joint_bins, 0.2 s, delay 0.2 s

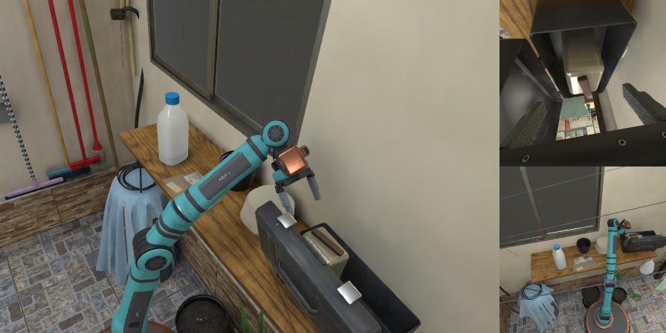R joints 62 9 39 -45 108 48, 193 -570 1459, -49 -51 -71, 73 -69 0, 110. Camera -569 -416 2133, 80 2 -60, 11 -99 11

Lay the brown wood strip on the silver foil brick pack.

128 128 128 128 128 128 255
